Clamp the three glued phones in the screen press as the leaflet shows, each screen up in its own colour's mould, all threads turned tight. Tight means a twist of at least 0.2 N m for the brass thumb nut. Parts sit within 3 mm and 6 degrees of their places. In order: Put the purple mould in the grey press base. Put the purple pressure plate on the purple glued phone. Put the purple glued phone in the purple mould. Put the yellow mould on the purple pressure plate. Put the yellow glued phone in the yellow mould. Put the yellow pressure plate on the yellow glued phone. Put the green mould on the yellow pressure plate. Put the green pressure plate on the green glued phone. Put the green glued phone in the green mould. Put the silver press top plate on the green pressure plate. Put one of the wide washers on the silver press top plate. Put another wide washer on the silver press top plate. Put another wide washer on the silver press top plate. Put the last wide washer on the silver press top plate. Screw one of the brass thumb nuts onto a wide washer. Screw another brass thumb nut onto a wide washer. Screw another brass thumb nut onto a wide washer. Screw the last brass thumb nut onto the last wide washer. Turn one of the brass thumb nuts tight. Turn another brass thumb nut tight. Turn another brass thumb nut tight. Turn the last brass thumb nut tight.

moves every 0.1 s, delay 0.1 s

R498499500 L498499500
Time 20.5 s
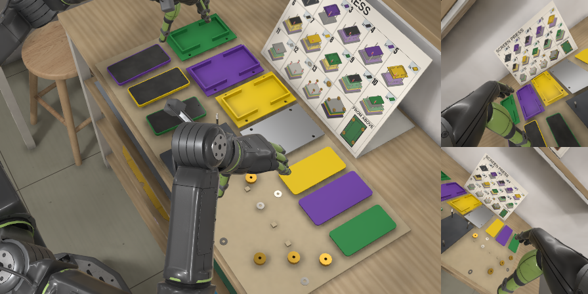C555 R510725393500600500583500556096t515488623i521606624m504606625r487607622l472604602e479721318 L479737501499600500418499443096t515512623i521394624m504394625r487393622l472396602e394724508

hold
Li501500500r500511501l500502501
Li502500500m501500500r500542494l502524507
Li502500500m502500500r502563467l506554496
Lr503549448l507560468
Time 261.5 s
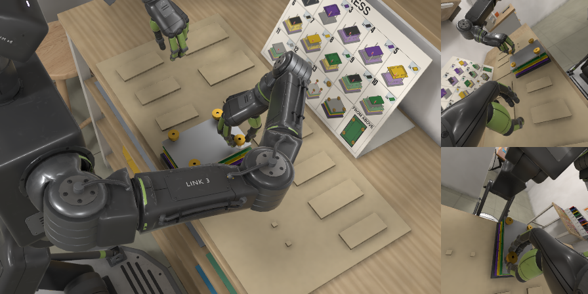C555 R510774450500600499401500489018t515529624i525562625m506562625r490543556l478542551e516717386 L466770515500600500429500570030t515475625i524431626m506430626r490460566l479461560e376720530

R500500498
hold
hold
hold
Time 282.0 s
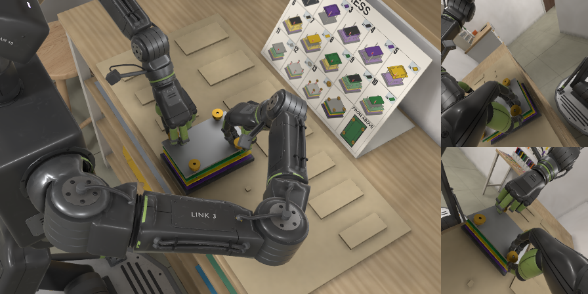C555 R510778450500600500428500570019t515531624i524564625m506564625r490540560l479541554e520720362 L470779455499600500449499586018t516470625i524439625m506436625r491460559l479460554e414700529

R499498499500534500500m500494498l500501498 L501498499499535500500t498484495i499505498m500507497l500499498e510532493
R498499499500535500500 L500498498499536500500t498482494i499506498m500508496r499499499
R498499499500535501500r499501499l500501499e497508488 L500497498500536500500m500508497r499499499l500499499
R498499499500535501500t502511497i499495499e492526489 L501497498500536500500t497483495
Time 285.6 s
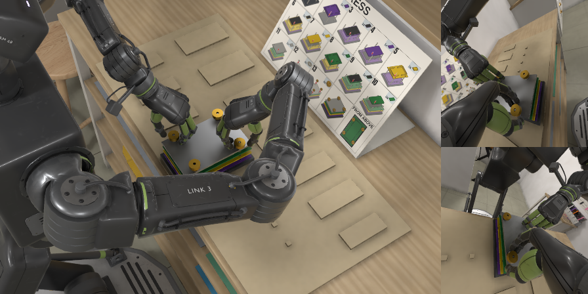C555 R510778450500600501400501494030t515524624i524569626m507570625r490540566l479539560e517720382 L470779455499600499402499521030t515476625i524431625m506431625r490460566l479461560e408718528

R500499500499444499500 L501499498501443500500
R500498499499443499500e482488539 L500499497501442500500
R500499499500457499500 L499499497501457500500
R500499498500480499500e496491511 L499499497502481501500
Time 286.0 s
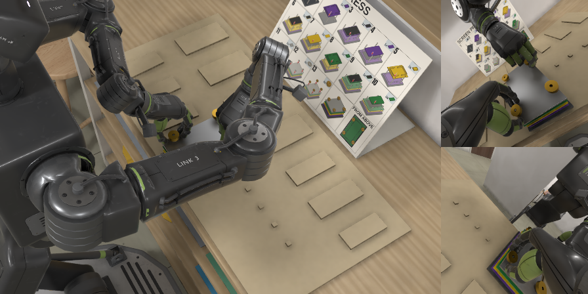C555 R510778450500600501437500423030t515524624i524569626m507570625r490540566l479539560e510716400 L470778455501600498418499442030t515476625i524431625m506431625r490460566l479461559e423736515

L499500499502496501500
R499499499
hold
L500499499
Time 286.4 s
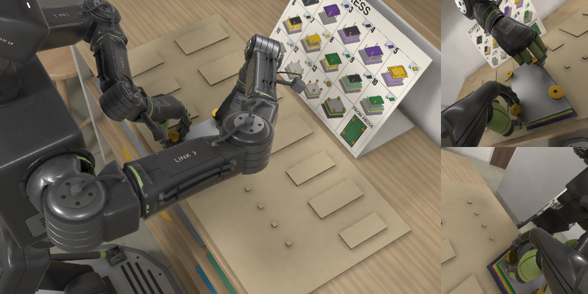C555 R510778450500600501444501417030t515524624i524569626m507570625r490540566l479539560e509713403 L470779455500600500424500435030t515476625i524431625m506431625r490460566l479461559e426740510

L500499498500500500500
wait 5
R500499499
hold
hold
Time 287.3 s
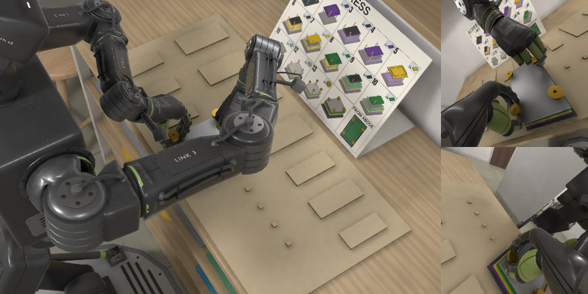C555 R510778450500600500444501417030t515524624i524569626m507570625r490540566l479539560e509713403 L470779454500600500424500435030t515476625i524431625m506431625r490460566l479461559e426740510

R499499499500501500500t500502500i500497500m500498500 Lt500498500i500501500
R500498499500503500500t500505500i500494500m500495500 L499499500500502500500t500494500i500505500m500504500
R500498499499505501500t500505500i500494500m500495500 L499498500500505500500i500505500
R500498499499507501500t500505500i500493500m500499500 L499498500500507500500t500495500i500505500m500504500
R500498499500511500500t500505500i500499499 L500499500500512500500t500495500m501500500
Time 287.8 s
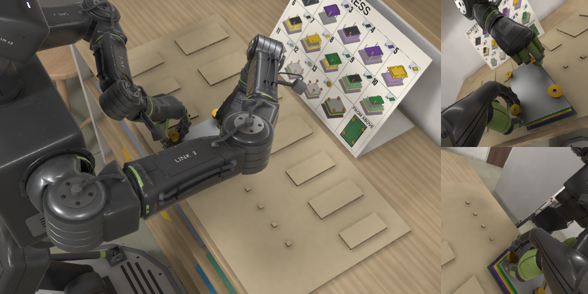C555 R511778450500600500440500420023t515528624i524565626m507567626r490540566l479539560e509714403 L470778455500600500422500438023t515472625i524434626m506434625r490460566l479461559e426739511

R500499499501529499500t501503499i499496499m500496499 L500499500500529500500t500497499m500501499e481476525
R499499499500547499500t502508497i499493497m499492497r500500498l500501498 L499499500500547500500t500491497i499504498m500504498r500499498l500500499
R499499498500555500500t503514495i498489497m499490496r500500497l501500497 L499500501500555500500t500485495i499507498m500507498r500500497l500500497e459458537
R499499499501555501500t502514496r500500497l501501497 L499499501500556500500t500484495i499508498r500500497l501500497
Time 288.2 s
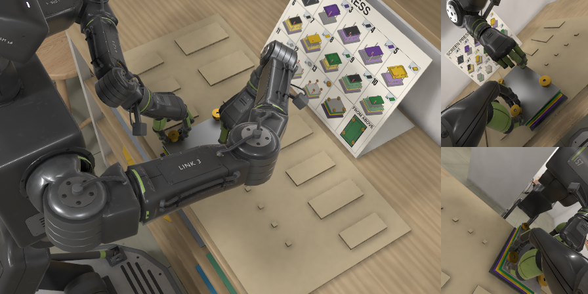C555 R511778450501600499412500452019t515531624i524563626m506566626r490540565l478539559e512716396 L470778455499600500403499476020t516471625i524436626m506435625r490460565l479461559e418730520

R499498500501551501500i498492498r500500497l501501497e515505454 L499498500500551500500m500506498r500500497
R500498500500545500500r500500497 L500499500499545500500t498486496r500500497l501499498
R500498500500540500500r500500497l500500498 L500499500499541500500m500507498r500500497l500500498
R500498500501535500500t502513496r500500497l500500498 L501498501499535500500r500500497l500500498e512462502
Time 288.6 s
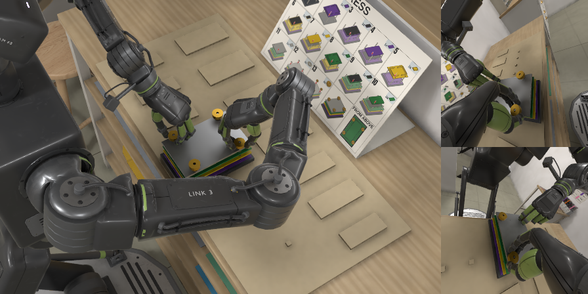C555 R510778449500600499402500519018t515531624i524562626m506566625r490540562l479540556e518719376 L470779455499600501410499544018t518469624i524437625m506435625r490460562l479461556e408713529

R500498500501532500500 L501498501499531500500t495487496r500499497l500500498
R500498501501529499500r500501498l500501498 L501498501500529500500
R501499501501530499500 L501498501500530500500t493487496l500499498e512497496
R501499501501533499500 L502498501500533500500t492488496r499499498e508520496
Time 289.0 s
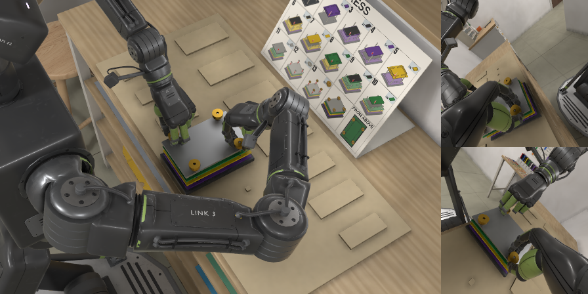C555 R510778449499600499427500569018t513531624i524561625m506566625r490540558l479541553e520719363 L469779455499600500448499585016t520468624i524437625m506436625r491459558l479460553e413701529

R501499500500535499500t505513496r500501499l500501499 L502498501499535500500e509530494
R502499500500536499500 L502498500499536500500t489488496r500499499l500499499
R502499500500536499500e499500486 L502498500500537500500
R501499500500535499500t508514496i498494498r499501499e494519489 L501498500500537500500t488489495r500498499l500499499
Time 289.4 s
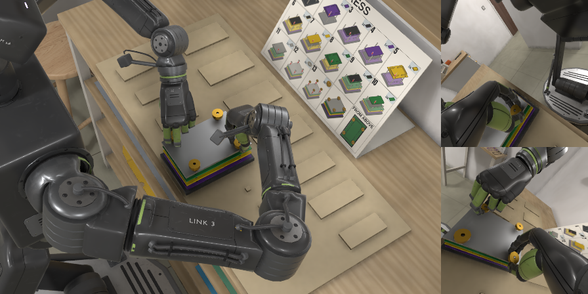C555 R510778449499600499471501596018t511531624i524561625m506566625r490542557l478542552e521716354 L470779456500600500496500600015t522467624i524438625m505436625r490458556l478459552e418709527

R501499500500537499500e489535493 L502498499500538499500
R501499500500544499500e481551501 L504498499500544499500t488491496i499503498m500508496
R502499499500549499500e481547511 L505498498501548500500t494489497i499505498m500508497
R504498499501535499500t510515496m500490497r500501499 L506497497501533500500
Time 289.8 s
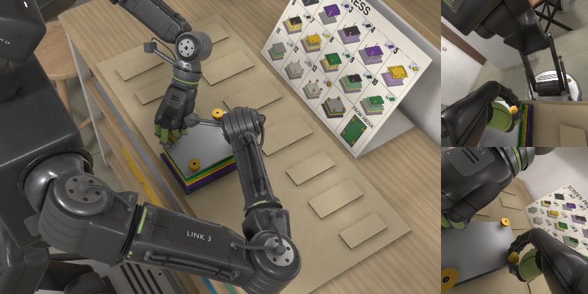C555 R509778450499600499527501596018t511530624i524560625m506566625r490542556l478542551e516730351 L469779456500600499553501585010t523463622i523442624m506435625r490457556l478458551e430711520

R505498497500514499500t503512496m500488496 L505497496500513500500
hold
R503499496t495509497
hold
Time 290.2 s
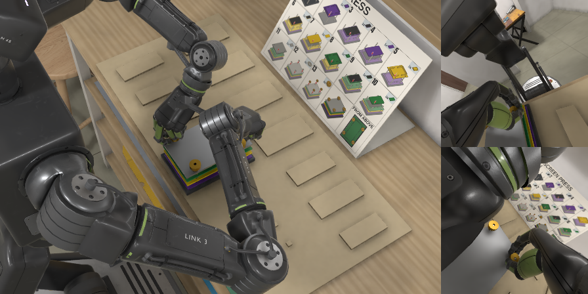C555 R509778451499600501556500583012t521535623i523558624m507565625r490543556l478542551e513737354 L469779457499600499575501566005t525459622i523443624m506435625r490457556l478458551e436711515

hold
Rt494509497m499489496 Lt492493497i499504499m500509497
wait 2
Rt496505499i500498500m500494498 Lt494495498i500502499m500507497r500500501l500500501
Rt500501500i500499500m500499500 L504497496t492503501i500496501m500502499r500501502l501502502
Rt500498500i500502500m500502500 Lt491514502i501489502m500495500r500501505l500501504
Rt499496500i500504500m500504500 Lt490517502i501487501m500493500r500502505l500502505
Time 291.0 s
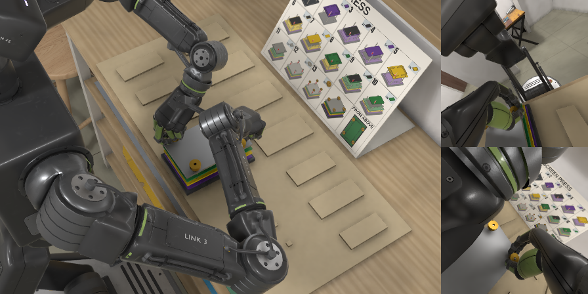C555 R509777450499600501556500583013t521534624i523558625m507566626r490543556l478542551e513737354 L469779456499600499575501566006t525460622i523442624m506436625r490457557l478459552e437711515

Rt497492500i500510500m500507499r500499502l500499501 Lt491515501i501489501m500494500
Rt494490500i500511499m500505499r500498504l500498503 Li500495500m500497500r500500502l500500502
Rt493491500i499509499m500502499r500497505l501498506 Lt499502500r500500502l501500502
Rt496496500i500504500r500499506l500499504 Lr500500502
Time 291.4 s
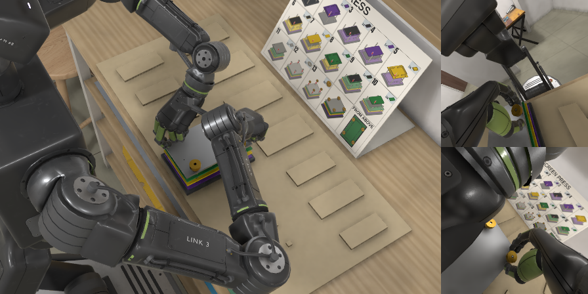C555 R511778449500600500556500583033t518524624i524571625m507572625r490541559l478540553e513737354 L471778455500600500576501566036t514479624i524428625m506428625r490459562l478460557e437711514

Rt498500501i500500501l500500503 Lr500500502l501500502
R498498500i500498501r500501503 L498498500r500500502
R498496500500495500500r500500502l501500502 L499496500500493500500l500500501
R499493500500484500500i500499500r500500502 L499494499500478499500r500501501
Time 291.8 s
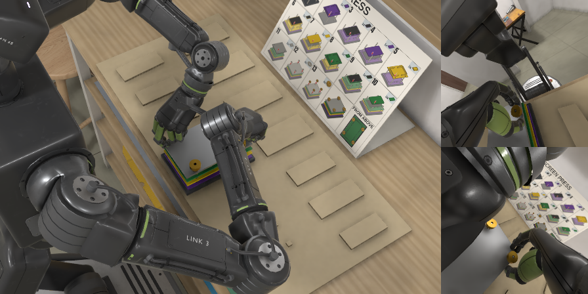C555 R510777449499600500555500583035t515522625i523572625m507572625r490541564l478540558e513737354 L470778456500600500575501567035t515478624i524428625m506428625r490459565l479460559e437711515

R500491499500474500500 L499491499500464499500r500501501
R499488499500468500500l500499501 L499488500500454500500e465491524
R496486496501465500500 L501487504500450500500e462488523
R491488489501463500500 L506489511499452500500e462489520
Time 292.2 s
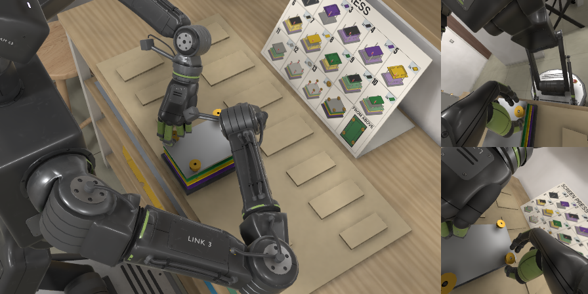C555 R510773449500600499518501598034t515523625i523571625m507572625r490541566l478539559e515731351 L471774456500600501526500597035t515478624i524428625m506428625r490460566l479461559e426709522

R486493480501462500500 L513492519499455499500e467490515
R480497473500462500500 L519497526500459500500e475493510
R474498471500461501500 L526498526500461500500e485492506
R468499478500461501500 L531499520500462500500e497490502
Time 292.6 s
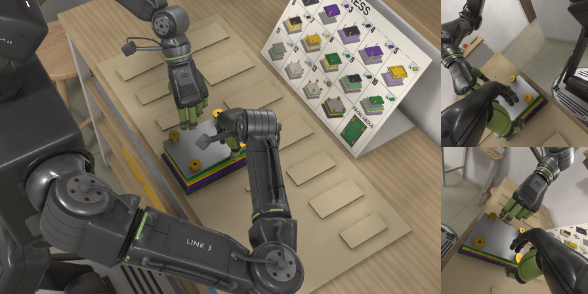C555 R503771440501600500461501592034t515523625i523571625m507572625r490541566l478539560e517724345 L478772465499600500460500592035t515478624i524428625m506428625r490460566l479461559e412705529

R465500485500462501500 L535500513500462499500e508490498
R463502491500463500500 L537501507500464499500
R468507494499470500500 L531506503500471499500
R480516496499483501500 L518515501501483499500
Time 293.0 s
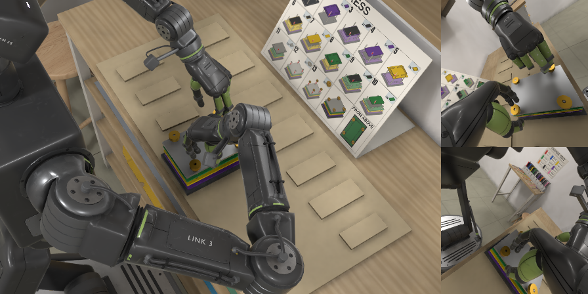C555 R488772435500600501418500557034t515523625i523571625m507572625r490541566l478539560e517725348 L493773470500600499418500557035t515478624i524428625m506428625r490460566l479461559e415701529

R491517498500493501500 L506517500501493500500
R496509499500498500500 L500509499
hold
L499499499
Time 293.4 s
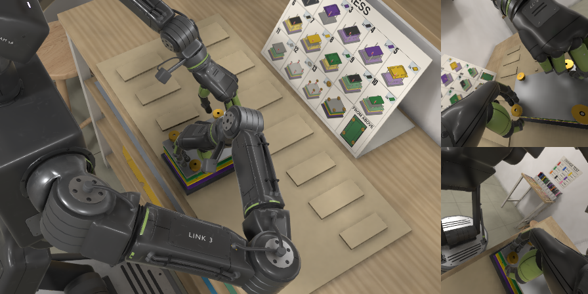C555 R485777434500600500412500548034t515523625i523571625m507572625r490541566l478539560e516729352 L496778471500600500412500548035t515478624i524428625m506428625r490460566l479461559e418704527

hold
hold
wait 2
R492497497 L508498501
R484496496 L515497502
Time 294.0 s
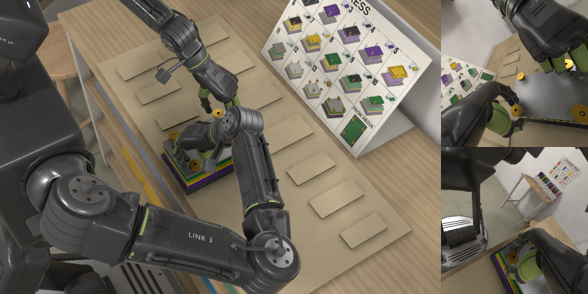C555 R484777434500600500412500548034t515523625i523571625m507572625r490541566l478539560e516729352 L496778471500600500413500549035t515478624i524428625m506428625r490460566l479461559e418705527

R482498498 L516497500
R484499502 L514498496e514498493
R488499506 L511498492t500495500e512498494
R490499510t499505499 L509499489t502492499e511502494
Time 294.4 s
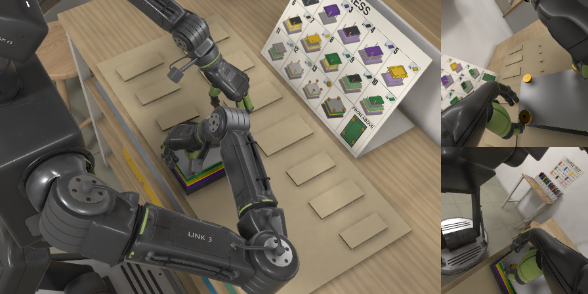C555 R478777434500600500412500548039t517518625i523571625m507572625r490541566l478539560e516730352 L503778471500600500413499549040t513484625i524428625m506428625r490460566l479461559e423704525

R495499512t497506499 L504499486t504491499e509502495
R500498514t494506498 L498499485499499499500t507491499e505501497
R506498513t491505499 L492500485t509494500
R511499511t489500499 L488501489t509499501
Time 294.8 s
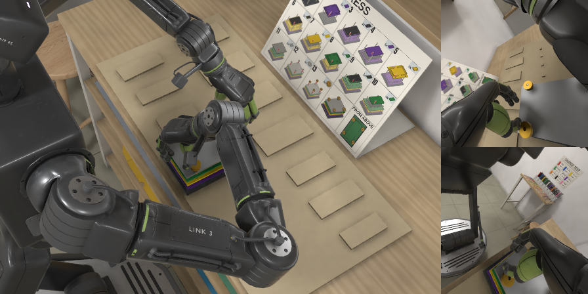C555 R476777438499600499413500548031t522525624i523571625m507572625r490541566l478539560e516731357 L506777467501600500412501548031t510474623i524428625m506428625r490460566l479461559e427704523

R514500505t490495500 L486501494t507503502
R515500500t493491501 L486501499t504506502
R513500494t496489502 L488500505t501506501
R510500490t499488502 L490500509t498507501
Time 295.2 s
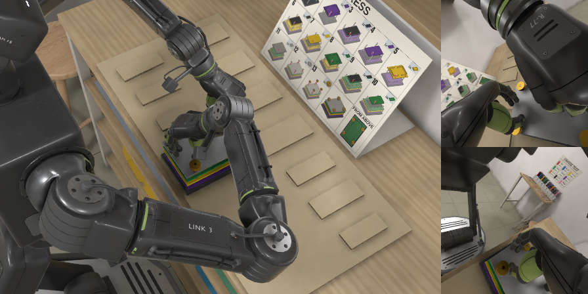C555 R481776441500600500412500548028t510529622i523571625m507572625r490541566l478539560e516730359 L500778464501600499412501548029t521473624i524428625m506428625r490460566l479461559e425705524

R505500487t502490502 L495499510t496506500
R499499486t504495501 L499499511t495505500
R494499488t505498501 L505499512t493503500
R491499492t505503500 L509499510t492501500
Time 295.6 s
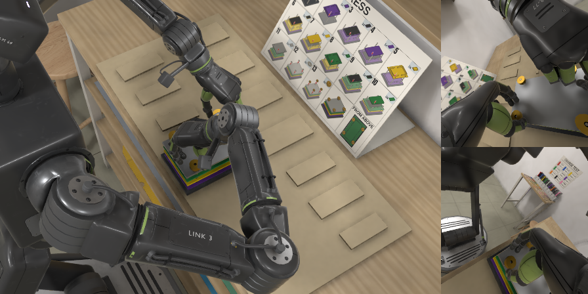C555 R482776435500600500412500548040t511517624i523571625m507572625r490541566l478539560e516729354 L498778469500600499412501548037t521481625i524428625m506428625r490460566l479461559e421705526

R489500496t504505500 L512498505t492498499
R488500500t503506500 L513498499t494495499
R487499505t502507500 L512498493t498494499
R489499509t500509499 L508499490t501493499
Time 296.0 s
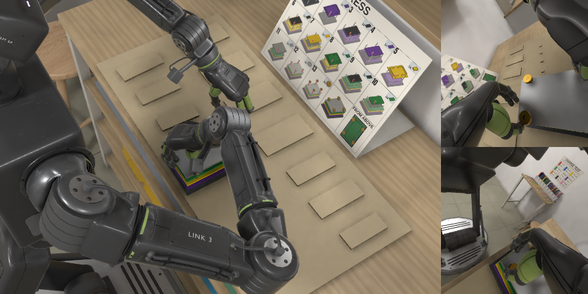C555 R478777434500600500412500548041t517516625i523571625m507572625r490541566l478539560e516730352 L503778471500600500412500548040t510483624i524428625m506428625r490460566l479461559e423704525

R494499512t498509499 L503499487t504493500e511499494
R499498514t495508499 L498499486500500500500t505495500
R505498514t492506499 L493499487t508496500
R510499511t490501499 L489500489t509500501
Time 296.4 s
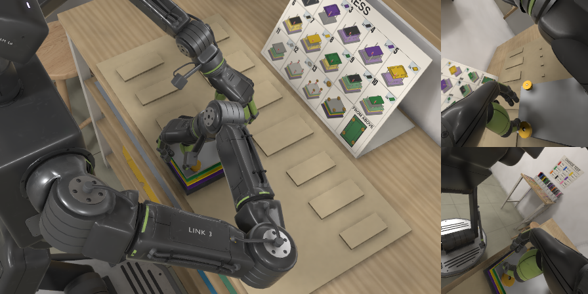C555 R476777439499600499412500548029t522528624i523571625m507572625r490541566l478539560e516731357 L505777466501600500412501548029t509473623i524428625m506428625r490460566l479461559e427704523

R513500505t490496500 L486501494t508504502
R514500500t493492501 L485502499t506507502
R513500495t496489502 L486502505t504510502
R510500490t499487502 L489501509t501511501
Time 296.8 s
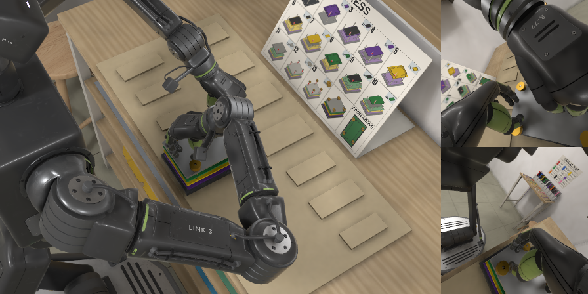C555 R481777441500600500412500548025t510532622i523571625m507572625r490541566l478539560e516731359 L500778464500600499412501548027t520471624i524428625m506428625r490460566l479461559e425704524

R505500487t502488502 L494500512t497509501
R501500486t505490501 L498499512t496505500
R502500488t507495501 L496499509t495502500
R506500492t505499500 L493500506t496500500
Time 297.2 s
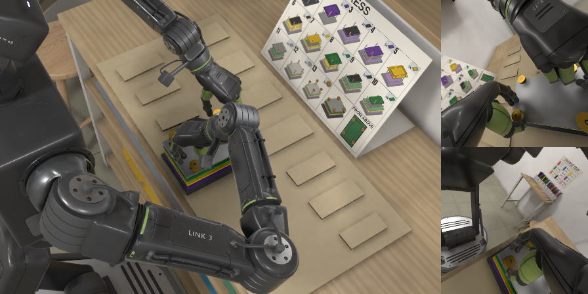C555 R483777436500600500412500548039t510518624i523571625m507572625r490541566l478539560e516730354 L498778469500600500412501548038t519482625i524428625m506428625r490460566l479461559e421704526

R505500497t503503500 L494500503t498497500
Rt501505500 Lt499496500
hold
R499499499t500503500 L499499499
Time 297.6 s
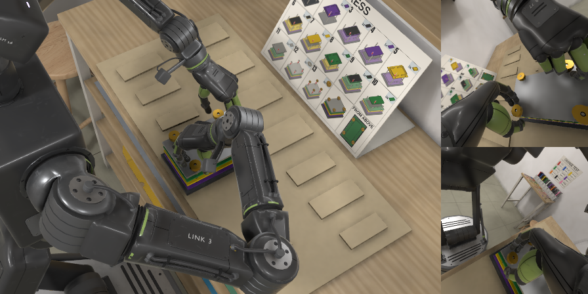C555 R485777434500600500412500548036t515520625i523571625m507572625r490541566l478539560e516730352 L496778471500600500412500548036t515479625i524428625m506428625r490460566l479461559e418704527

hold
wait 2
R492498498 L507499501
R484498496 L515499503
R482498498 L516498500e515496493
